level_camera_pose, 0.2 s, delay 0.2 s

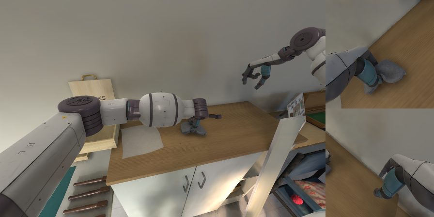R 501 259 623, -1 100 1, -41 -1 91, 30, tips 21 23 153, 22 93 155, 9 54 93. L 186 518 537, 1 100 1, -6 1 -100, 3, tips 20 -38 153, 25 -68 155, 9 -55 81. Camera 538, 0 57 82, 100 0 0
R625565406499600501459499591030t500500500i500500500m500500500 L547629384501600501494501400003t500500500i500500500m500500500

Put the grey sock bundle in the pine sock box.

Ri500499500 L546621384500600500494500400000t502497500i500502500m500501506
